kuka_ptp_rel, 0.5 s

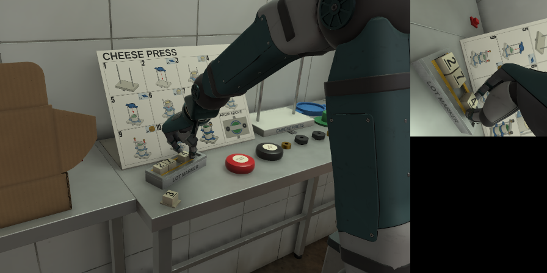R joints 98 11 114 12 -36, -27 -539 47, -38 -13 -92, 34 -94 0, 11, tips 14 27 124, 16 61 126, 7 44 64. Torso joints 458. Base. Camera 400 104 430, -55 -73 -40, -81 59 5

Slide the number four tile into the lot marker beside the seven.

PTP_REL {A1 -2.06, A2 -1.14, A3 0.73, A4 1.33, A5 2.83}
GRIP(0.0)
